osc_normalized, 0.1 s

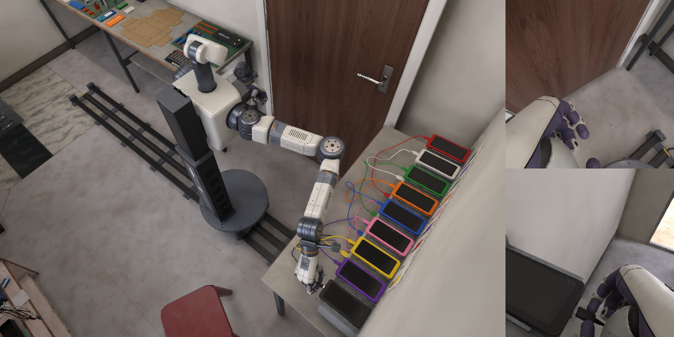R -179 -809 913, 9 -44 -89, -98 -20 0, 2, tips 17 33 107, 18 58 109, 6 44 74, -10 40 66, -22 40 59. L 365 63 783, -51 -44 -74, -86 21 46, 14, tips 17 -26 106, 17 -67 108, 7 -43 74, -10 -40 66, -21 -39 60. Base. Camera -444 -924 2104, 31 45 -84, 72 -69 -10

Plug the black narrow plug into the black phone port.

[0.000, 0.000, 0.000, 0.000, 0.000, 0.000, 1.00, 0.000, 0.020, -0.006, 0.002, -0.017, -0.007, 0.000, 0.000, -0.006, 0.000, -0.006, -0.006, 0.000, 0.000, 0.000, 0.000, 0.000, 0.000, 0.000, 0.000, 0.000, 0.70, 0.000, 0.000, 0.000, 0.000, 0.000, 0.000, 0.000, 0.000, 0.000, 0.000, 0.000, 0.000, 0.000, 0.000, 0.000, 0.000, 0.000, 0.000]
